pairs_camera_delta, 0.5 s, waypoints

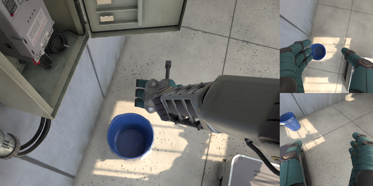R 937 74 1407, -66 -23 72, 67 -62 41, 202, tips 0 -119 232, 37 116 235, 0 116 235, -37 116 235. L 92 1 1061, 3 -8 100, 100 7 -3, 124, tips 0 79 233, 37 -74 235, 0 -74 235, -37 -74 235. Camera 1822, 1 -38 -92

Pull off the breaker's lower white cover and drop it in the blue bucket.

R: position x=+0 y=+0 z=+0 | L: position x=-88 y=-36 z=-153 rotation rx=+1.7 ry=-22.9 rz=-24.1 grip=+6 thumb thumb_x=+0 thumb_y=+2 thumb_z=-1 index index_x=+0 index_y=-4 index_z=+0 middle middle_x=+0 middle_y=-4 middle_z=+0 ring ring_x=+0 ring_y=-4 ring_z=+0
